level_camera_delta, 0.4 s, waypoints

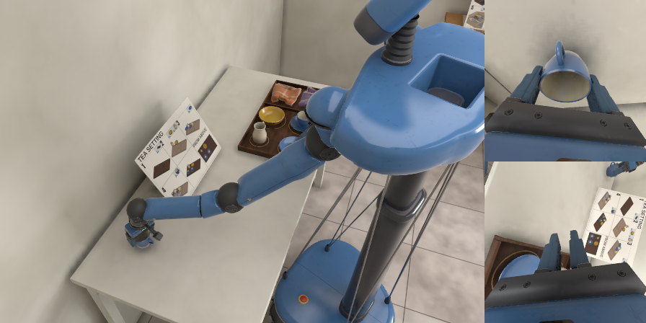R 226 1132 1213, -72 62 -31, -56 -79 -25, 19. L -407 1263 846, -18 97 18, -71 0 -71, 73. Base. Camera 1306, -1 72 70, 100 2 0

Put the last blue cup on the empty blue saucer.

R500500500 L507475508500500500490 B500500500
